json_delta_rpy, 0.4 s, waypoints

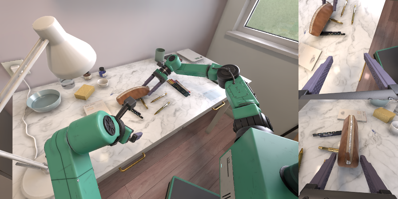R 537 -375 45, 46 66 -60, 82 -57 -1, 61. L 477 -46 133, 2 -62 -79, -98 13 -12, 80. Camera 341 197 539, 21 -70 -68, -93 -36 8

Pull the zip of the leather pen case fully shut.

{"right": {"position": {"x": 10.5, "y": -65.4, "z": -4.7}, "rotation": {"roll": 0.0, "pitch": 0.0, "yaw": -6.3}, "grip": 0.64}, "left": {"position": {"x": 0.1, "y": 0.4, "z": -0.1}}}
